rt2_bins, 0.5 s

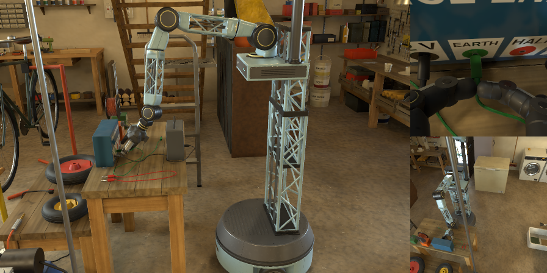R 810 131 38, 60 -9 -79, -12 -99 3, 0, tips 0 -14 158, 30 95 176, 0 7 157, -30 96 176. Base. Camera 488 2017 833, -6 -93 -36, -100 7 -2

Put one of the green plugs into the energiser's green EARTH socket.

0 133 129 129 128 129 128 255 128 128 128 128 128 128 128 128 128 128 128 128 128 128 128
